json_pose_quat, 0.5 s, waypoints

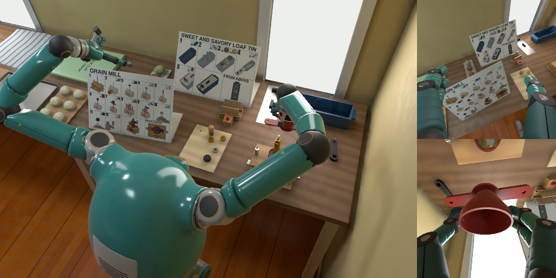R 584 -245 256, 44 4 -90, -11 99 -1, 74, tips 0 -48 145, 12 42 146, -12 44 147. L 341 366 511, 79 -7 -61, -22 -96 -18, 126, tips 0 75 145, 12 -74 147, -12 -74 147. Base. Camera -409 -516 1338, 53 35 -77, 51 -86 -4
{"right": {"position": [0.584, -0.245, 0.256], "rotation": [0.228, -0.053, 0.972, 0.009], "gripper": 0.074, "thumb": [0.000, -0.048, 0.145], "index": [0.012, 0.042, 0.146], "middle": [-0.012, 0.044, 0.147]}, "left": {"position": [0.341, 0.366, 0.511], "rotation": [0.032, -0.887, 0.142, -0.439], "gripper": 0.126, "thumb": [0.000, 0.075, 0.145], "index": [0.012, -0.074, 0.147], "middle": [-0.012, -0.074, 0.147]}, "base": [0.000, 0.000, 0.000]}

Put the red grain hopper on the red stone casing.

{"right": {"position": [0.491, -0.247, 0.309], "rotation": [0.226, -0.022, 0.974, -0.002], "gripper": 0.060, "thumb": [0.000, -0.030, 0.144], "index": [0.012, 0.028, 0.145], "middle": [-0.012, 0.029, 0.145]}, "left": {"position": [0.341, 0.365, 0.512], "rotation": [0.031, -0.887, 0.142, -0.439]}}
